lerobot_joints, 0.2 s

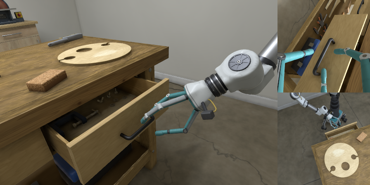R joints 98 11 -140 115 -32 -25 138, 368 248 73, 9 79 -60, 43 51 74, 64, tips 0 -38 200, 33 19 200, -34 19 200. Torso joints 251. Camera -59 259 423, 87 4 -49, 1 -100 -7
{"j1.pos": 98.0, "j2.pos": 10.8, "j3.pos": -140.2, "j4.pos": 115.2, "j5.pos": -32.0, "j6.pos": -25.0, "j7.pos": 138.0, "grip.pos": 37, "thumb_x.pos": 0.0, "thumb_y.pos": -38.3, "thumb_z.pos": 199.6, "index_x.pos": 33.2, "index_y.pos": 19.5, "index_z.pos": 199.6, "middle_x.pos": -33.7, "middle_y.pos": 19.4, "middle_z.pos": 199.6, "t1.pos": 250.7}

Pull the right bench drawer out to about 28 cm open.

{"j1.pos": 94.9, "j2.pos": 8.0, "j3.pos": -138.8, "j4.pos": 111.3, "j5.pos": -29.9, "j6.pos": -24.9, "j7.pos": 136.2, "grip.pos": 32, "thumb_x.pos": 0.0, "thumb_y.pos": -33.3, "thumb_z.pos": 199.6, "index_x.pos": 29.2, "index_y.pos": 16.5, "index_z.pos": 199.6, "middle_x.pos": -30.5, "middle_y.pos": 17.0, "middle_z.pos": 199.6, "t1.pos": 250.4}
